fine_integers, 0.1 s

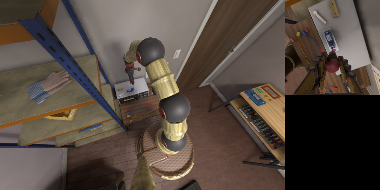R 656 87 211, 0 -1 -100, 95 -32 0, 30. Base. Camera 43 173 1003, 46 -15 -88, -30 -95 0
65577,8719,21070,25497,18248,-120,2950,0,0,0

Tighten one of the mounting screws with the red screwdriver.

65623,8671,21077,20034,24164,-6,1998,-1,1,1
